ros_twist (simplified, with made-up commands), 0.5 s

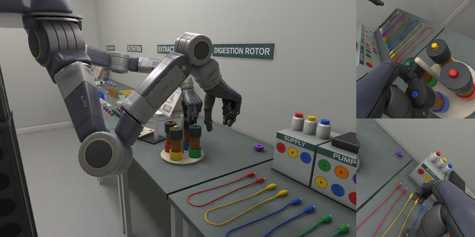R 452 -382 1032, 0 0 -100, 99 15 0, 57, tips 15 10 124, 24 83 125, 6 83 125, -10 40 66, -21 39 60. L 578 -25 926, 0 0 -100, 18 98 0, 47, tips 16 -16 124, 23 -77 125, 6 -77 125, -10 -43 56, -22 -41 51. Base. Camera 26 -891 1245, 48 83 -29, 87 -50 -1

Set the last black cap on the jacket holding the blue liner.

right_twist: {linear: {x: -0.001, y: 0.001, z: 0.001}, angular: {x: 0.00, y: 0.00, z: 0.00}}
right_gripper: {position: 0.057}
right_thumb: {thumb_x: 0.000, thumb_y: 0.000, thumb_z: 0.000}
right_index: {index_x: 0.000, index_y: 0.000, index_z: 0.000}
right_middle: {middle_x: 0.000, middle_y: 0.000, middle_z: 0.000}
right_ring: {ring_x: 0.000, ring_y: 0.000, ring_z: 0.000}
right_little: {little_x: 0.000, little_y: 0.000, little_z: 0.000}
left_twist: {linear: {x: 0.000, y: 0.001, z: 0.001}, angular: {x: 0.01, y: -0.01, z: 0.90}}
left_gripper: {position: 0.057}
left_thumb: {thumb_x: -0.002, thumb_y: 0.012, thumb_z: 0.000}
left_index: {index_x: 0.000, index_y: -0.009, index_z: 0.000}
left_middle: {middle_x: 0.000, middle_y: -0.011, middle_z: 0.000}
left_ring: {ring_x: 0.000, ring_y: 0.003, ring_z: 0.013}
left_little: {little_x: -0.001, little_y: 0.002, little_z: 0.006}
cmd_vel: {linear: {x: 0.000, y: 0.000}, angular: {z: 0.000}}
